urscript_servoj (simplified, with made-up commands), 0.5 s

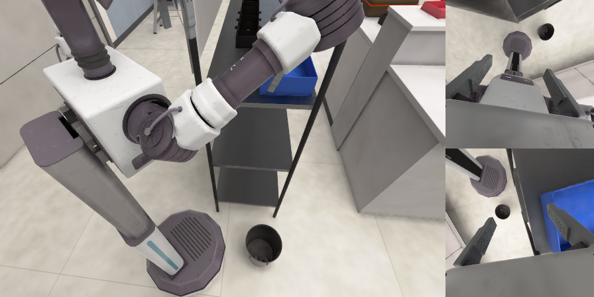R joints 130 27 -123 87 -65 48 25, 536 -152 1305, -9 28 -96, 79 60 10, 104. L joints 168 12 -110 105 -63 73 -172, 308 33 1494, 0 0 -100, 0 -100 0, 104. Torso joints 901. Camera -52 -508 1718, 43 47 -77, 70 -71 -4
right: servoj([2.2674, 0.4701, -2.1554, 1.5113, -1.1302, 0.8443, 0.4295])
right: rq_move(0)
left: servoj([2.9352, 0.2074, -1.9233, 1.8346, -1.0970, 1.2706, -3.0059])
left: rq_move(0)
set_torso([0.901])

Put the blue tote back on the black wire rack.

right: servoj([2.2672, 0.4685, -2.1538, 1.5123, -1.1308, 0.8453, 0.4318])
